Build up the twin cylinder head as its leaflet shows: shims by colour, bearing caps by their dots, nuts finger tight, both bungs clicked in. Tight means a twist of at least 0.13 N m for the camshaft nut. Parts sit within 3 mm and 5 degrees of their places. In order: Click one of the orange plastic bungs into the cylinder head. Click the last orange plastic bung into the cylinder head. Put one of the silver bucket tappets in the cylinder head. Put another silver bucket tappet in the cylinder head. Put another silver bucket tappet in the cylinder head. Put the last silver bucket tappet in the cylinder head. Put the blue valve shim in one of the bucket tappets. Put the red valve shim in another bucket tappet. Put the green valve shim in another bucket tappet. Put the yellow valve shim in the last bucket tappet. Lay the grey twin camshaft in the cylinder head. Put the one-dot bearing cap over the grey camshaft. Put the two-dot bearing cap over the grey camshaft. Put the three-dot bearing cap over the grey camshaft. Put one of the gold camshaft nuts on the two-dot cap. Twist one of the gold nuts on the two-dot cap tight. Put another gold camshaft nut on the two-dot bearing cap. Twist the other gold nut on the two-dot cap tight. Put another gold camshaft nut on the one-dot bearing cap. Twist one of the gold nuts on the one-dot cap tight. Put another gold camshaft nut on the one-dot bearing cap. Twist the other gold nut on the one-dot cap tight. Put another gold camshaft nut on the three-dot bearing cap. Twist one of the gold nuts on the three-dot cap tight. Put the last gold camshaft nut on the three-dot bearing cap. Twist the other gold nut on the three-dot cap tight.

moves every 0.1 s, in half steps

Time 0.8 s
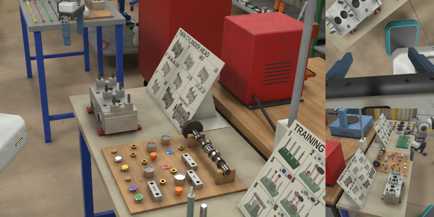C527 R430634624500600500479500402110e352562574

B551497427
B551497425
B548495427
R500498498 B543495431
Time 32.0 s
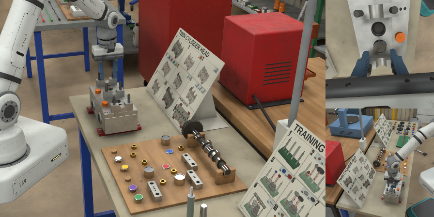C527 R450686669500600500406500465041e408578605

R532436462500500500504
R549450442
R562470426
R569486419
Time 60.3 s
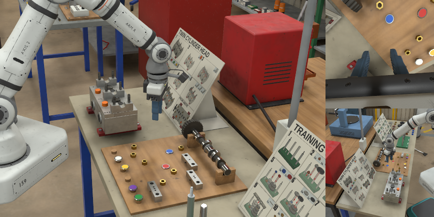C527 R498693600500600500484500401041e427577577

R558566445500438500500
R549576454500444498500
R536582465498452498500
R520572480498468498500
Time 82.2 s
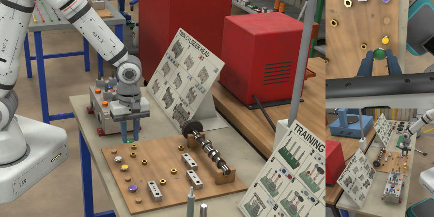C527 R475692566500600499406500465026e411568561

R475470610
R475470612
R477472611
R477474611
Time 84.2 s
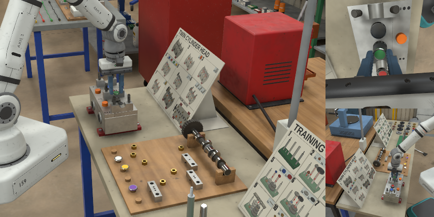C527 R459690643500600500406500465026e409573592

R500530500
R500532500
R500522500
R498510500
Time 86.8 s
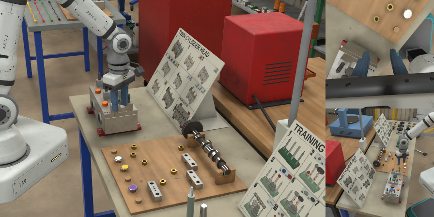C527 R466685600500600500450500414040e402566571

R516536399498448498500
R516540401498448500500
R517544403498450500500
R515552408498452500500
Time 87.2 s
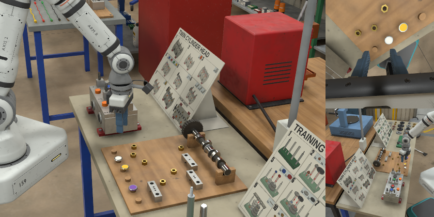C527 R469694579500600500484500401040e407566566

R516558412500454498500
R513568422500456498500
R510574434498462500500
R507568461498474500500
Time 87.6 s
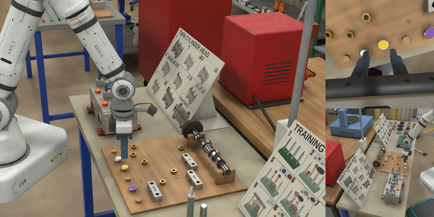C527 R471708564499600501513501401040e419571562

R504554483498486498500
R500530496498494498500
hold
hold
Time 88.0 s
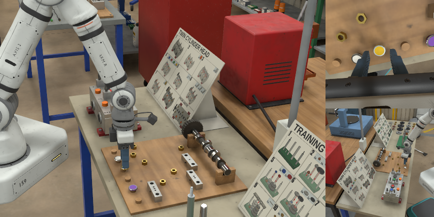C527 R472713563500600500518500402040e426574562

R500500500500500500500
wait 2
R500510500
R500518502
R500520502
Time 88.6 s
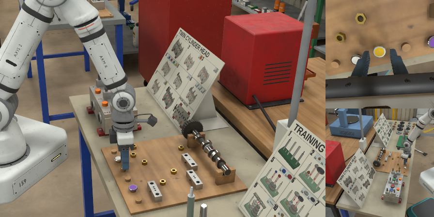C527 R472715564500600500518500402040e427575562

R502516500
R500510500
hold
hold
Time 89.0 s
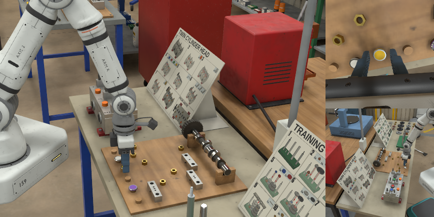C527 R472717564500600500518500402040e430576562

R500498500500500500461
hold
hold
hold
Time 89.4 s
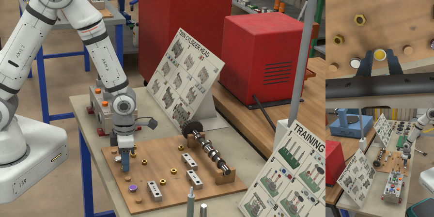C527 R472717564500600500518500402027e430576562

hold
hold
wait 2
R498478500
R498454502500502500500
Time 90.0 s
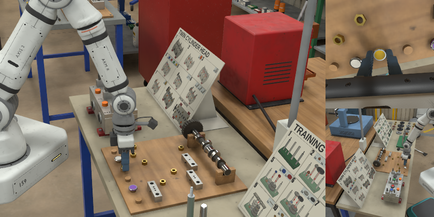C527 R472716564500600500518500402026e428575562

R496436519500510500500
R494432537500522500500
R493434561500536500500
R489436578502546500500
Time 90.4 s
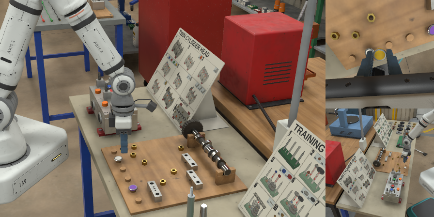C527 R471702571501600500503499400026e415569564

R488442588502552502500
R489448592502554502500
R487452594500558502500
R487454596502560500500
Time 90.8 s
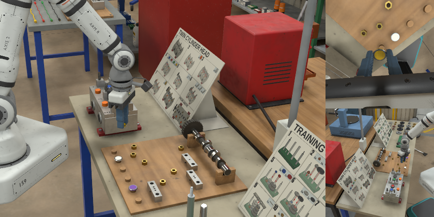C527 R468691589500600499464499407026e406567569

R486458598502560500500
R488462600502560500500
R488466602502558502500
R486470602502558502500
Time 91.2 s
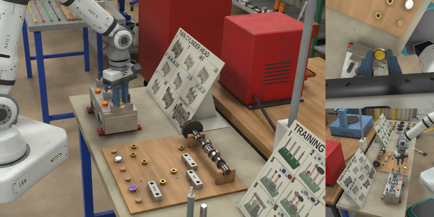C527 R466683610500600500429500430026e403566573

R486478604502554500500
R486490602500550500500
R490516584500540502500
R493542557502528502500
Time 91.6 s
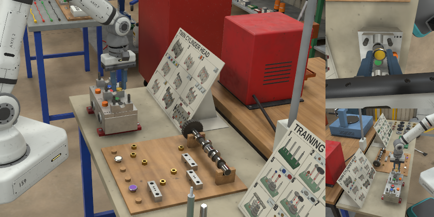C527 R463681630500600499409500459026e405568582

R497554529502516500500
R499548510
R500530502
hold
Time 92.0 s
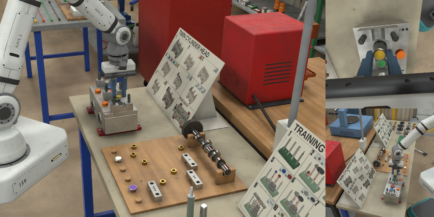C527 R463690634500600500406500466026e410571587

hold
hold
R500516498
R500532498
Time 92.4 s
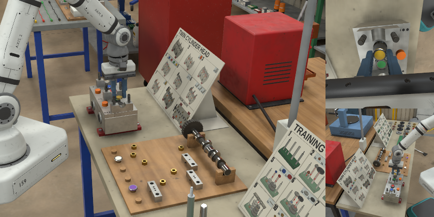C527 R463691634500600500406500466026e410572588

R498534498
R500522500
R500510500
hold
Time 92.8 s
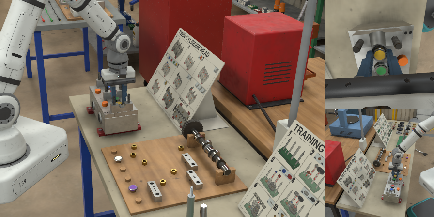C527 R462696634500600500406500466026e412573590

hold
R500502500500500500511
hold
hold
hold
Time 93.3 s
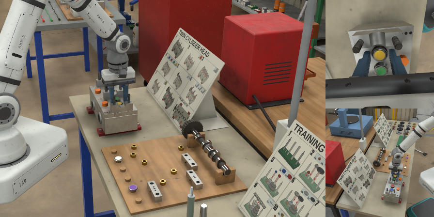C527 R462697634500600500406500466037e413573590

hold
hold
R500476500
R502452500500498500500
R506434497502492500500
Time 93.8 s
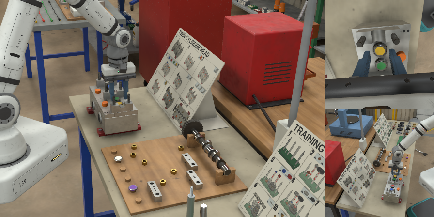C527 R463690634500600500407500465037e410572588

R515436490500480500508
R547454472500450500500
R577474455500420500500
R590494445500404500500
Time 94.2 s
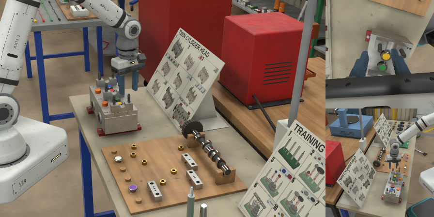C527 R474682627500600501429500430045e410570583

R588502445498400498500
R582508448498398498500
R579510450500396498500
R577512453500396500500
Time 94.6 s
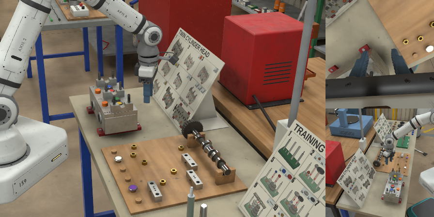C527 R491683616500600501495501400045e420574581

R575512453500396498500
R575516455498398498500
R575518453498398498500
R575520453500398498500
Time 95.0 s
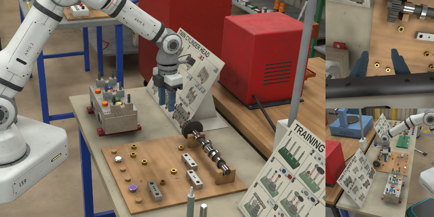C527 R506687606500600500563500422045e431579580

R575522453500396498500
R577524453500396498500
R579528452500398498500
R581534450500400500500
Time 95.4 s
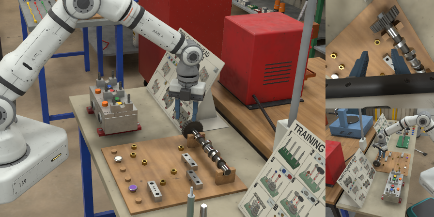C527 R523692596500600501599500485045e442587577

R579538450498404498500
R564538460498424498500
R545534472500448498500
R523520487500474498500
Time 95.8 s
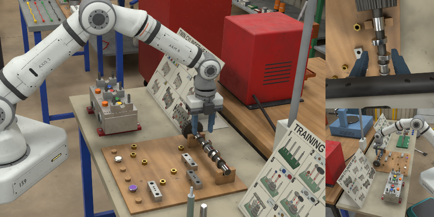C527 R535700588500600500594500533045e453597574

hold
hold
hold
R500520500
